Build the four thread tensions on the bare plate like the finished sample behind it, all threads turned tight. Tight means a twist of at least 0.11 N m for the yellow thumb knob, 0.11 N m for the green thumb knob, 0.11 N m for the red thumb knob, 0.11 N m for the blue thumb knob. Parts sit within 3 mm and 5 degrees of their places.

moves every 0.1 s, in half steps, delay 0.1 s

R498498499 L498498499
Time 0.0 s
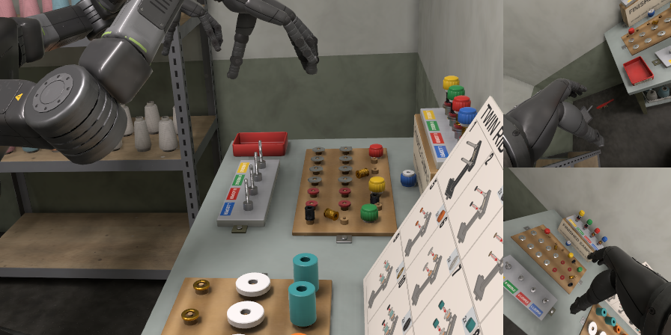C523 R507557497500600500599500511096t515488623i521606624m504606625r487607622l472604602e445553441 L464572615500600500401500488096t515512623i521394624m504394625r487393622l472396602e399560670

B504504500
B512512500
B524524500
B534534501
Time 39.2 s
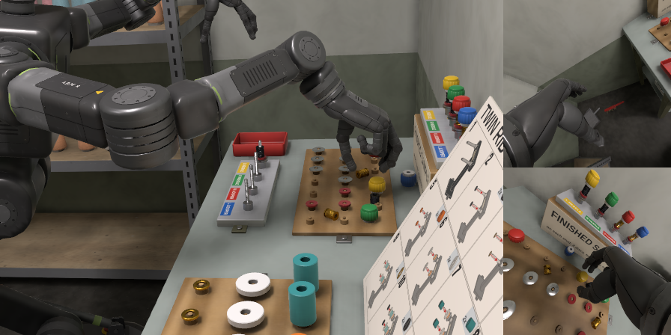C523 R547605507503600499599497486037t515521624i524573625m506573625r490540566l479539560e460564459 L484572640500600500401500488096t515512623i521394624m504394625r487393622l472396602e419559695

R512500490
hold
hold
hold
hold
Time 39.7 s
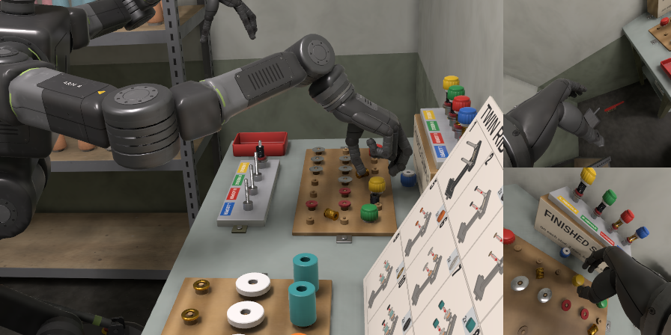C523 R549605505504600499599496486037t515521624i524573625m506573625r490540566l479539560e461564460 L484572640500600500401500488096t515512623i521394624m504394625r487393622l472396602e419559695

R499498498
R499502498
R498512499
R498522501
R498528501
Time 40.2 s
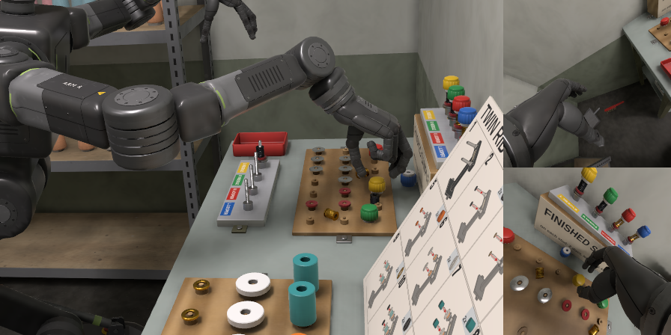C523 R549607505504600499599496486037t515521624i524573625m506573625r490540566l479539560e461565460 L484572640500600500401500488096t515512623i521394624m504394625r487393622l472396602e419559695

R498522501
R498514501
R498506499
hold
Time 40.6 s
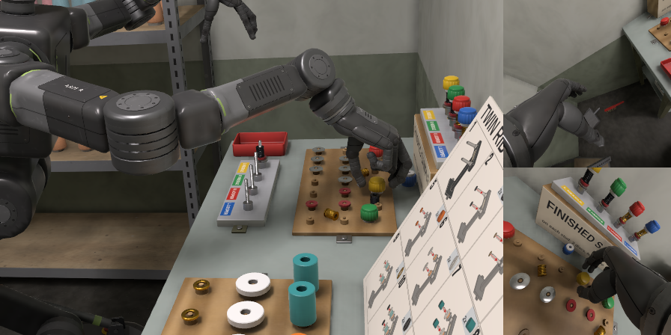C523 R549611505504600499599496486037t515521624i524573625m506573625r490540566l479539560e461567460 L484572640500600500401500488096t515512623i521394624m504394625r487393622l472396602e419559695

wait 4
R498496501
R499496502
hold
hold
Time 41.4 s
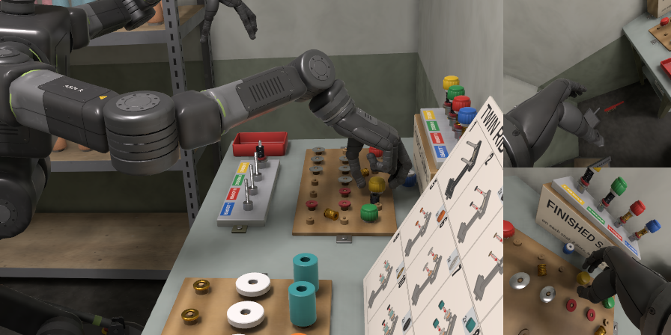C523 R549612506504600499599496486037t515521624i524573625m506573625r490540566l479539560e461567460 L484572640500600500401500488096t515512623i521394624m504394625r487393622l472396602e419559695

hold
Rt500503500i500498500m501497500
R498498499500498500500t500509500i500492500m501492500
Rt500511500i500489500m500488500
Rt500503500i500499500m500499500
Rt501508498i499497499m500497498r500500498l500500499
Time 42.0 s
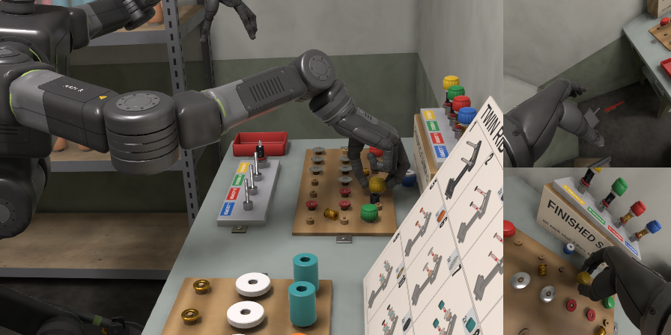C523 R549612505504600499599496487024t515528625i524567625m507566626r490540566l479539560e461567460 L484572640500600500401500488096t515512623i521394624m504394625r487393622l472396602e419559695

R498496501t502515495i499495498m500495497r500500497l500500497
R496490501t502518494i499491498m499491497l501500497
R493480504t501516495r500500497
R476476517502494499500i498490497m499491497r500500497l501501497
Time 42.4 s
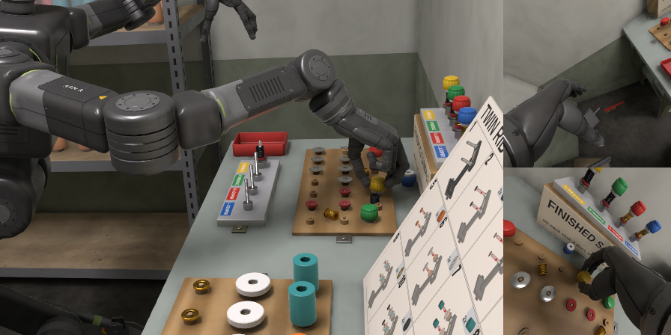C523 R549611506503600499599496487021t515531624i524567625m506566625r490540564l479539557e461567460 L484572640500600500401500488096t515512623i521394624m504394625r487393622l472396602e419559695

R455476532502484499500m500491497
R435478548500470500500r500500497
R421476557500458500500i499492498r500500497l500500498
R413474565500448500500
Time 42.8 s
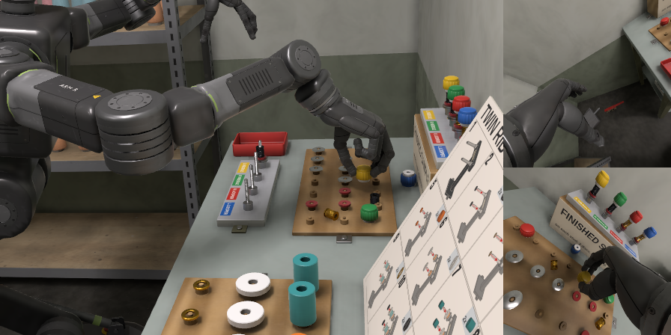C523 R542607511504600500600496496020t515530624i523566625m506565625r490540560l479540554e458565457 L484572640500600500401500488096t515512623i521394624m504394625r487393622l472396602e419559695

R411474566500442500500t500516495m500493497r500501498l500500498
R411472566501438502500
R409474566501436502500
R411474566501438502500m500492497r499501499l500501499
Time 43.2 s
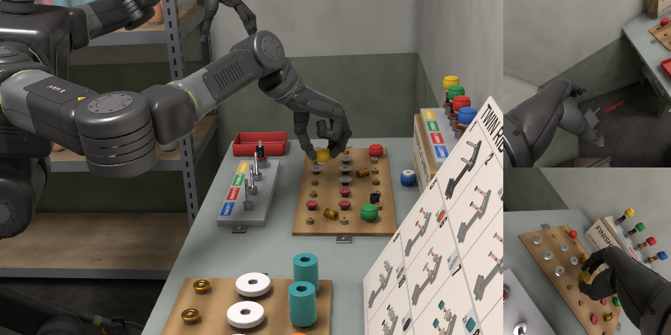C523 R525603524504600501594496533020t515530624i524566625m506565625r491540558l479540552e453564452 L484572640500600500401500488096t515512623i521394624m504394625r487393622l472396602e419559695

R411474566500440500500
R418474561500450500500
R426478553501460502500r500501499l500501499e505488503
R441482542501472502500
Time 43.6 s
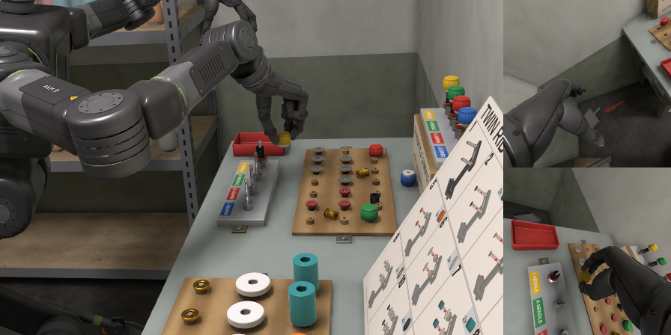C523 R509598536503600502575496566020t515530624i524566625m506565625r490541557l479541552e452563450 L484572640500600500401500488096t515512623i521394624m504394625r487393622l472396602e419559695

R457488531501482502500
R476494517r500502499
R490500507502496499500
hold
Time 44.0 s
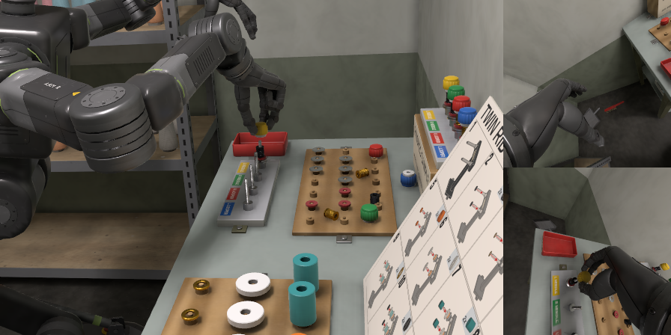C523 R500596542502600502565497576020t515530624i524566625m506565625r490542556l478542551e453562451 L484572640500600500401500488096t515512623i521394624m504394625r487393622l472396602e419560695

hold
R498498499
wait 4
R498500499
Rt499515495
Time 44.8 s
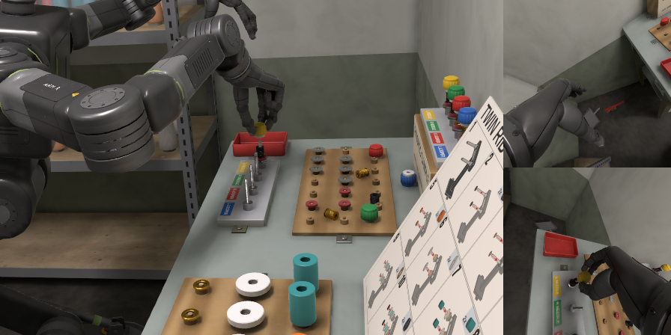C523 R500596543503600503564496576020t515530624i524566625m506565625r490543556l478542551e453562451 L484572640500600500401500488096t515512623i521394624m504394625r487393622l472396602e419560695

hold
hold
R498502499
R498506499
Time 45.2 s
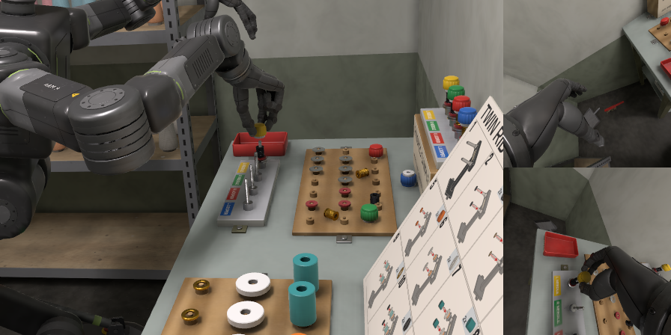C523 R500597543503600503564496576020t514530624i524565625m506565625r490543556l478542551e453562451 L484572640500600500401500488096t515512623i521394624m504394625r487393622l472396602e419560695

R498510499
R499510498
R499512498
R498512499
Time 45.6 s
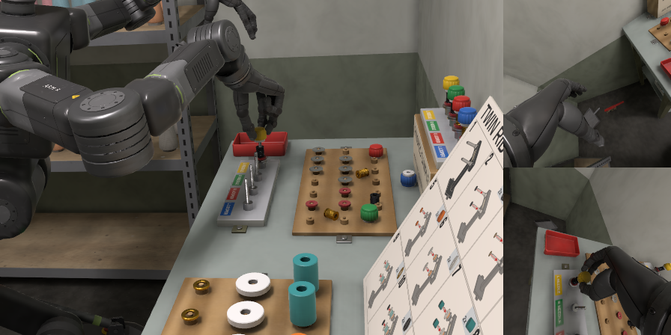C523 R499599542503600503564496576020t514530624i524565625m506565625r490543556l478542551e453563451 L484572640500600500401500488096t515512623i521394624m504394625r487393622l472396602e419560695

R498512499
R498508499
hold
Rt502515496i498491498
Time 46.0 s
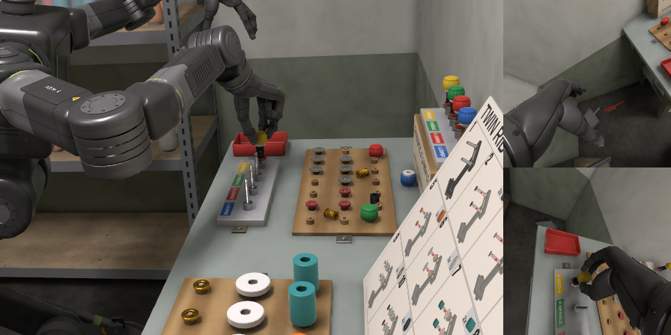C523 R500601542503600503564496576020t513531623i524566625m506566625r490543556l478542551e452564450 L484572640500600500401500488096t515512623i521394624m504394625r487393622l472396602e419560695

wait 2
R498502499499534502500
R496502501499570502500
R496502501498602501500
R497502503500618500500e562508569
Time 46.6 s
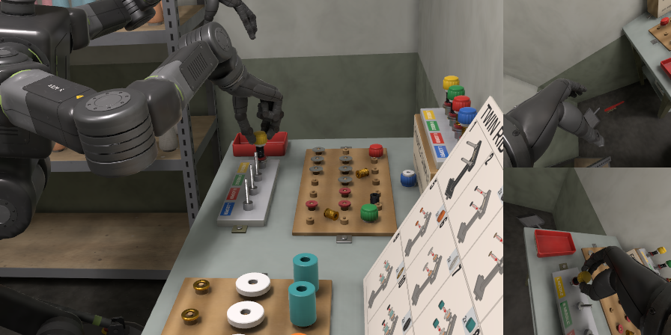C523 R499601543503600502583497556020t513531624i523566625m506566625r490543556l478542551e454564452 L484572640500600500401500488096t515512623i521394624m504394625r487393622l472396602e419560695

R497502503500626500500
R497502503500630500500e578480611
R499502502498628501500e570438617
R499502502498626501500e555412615
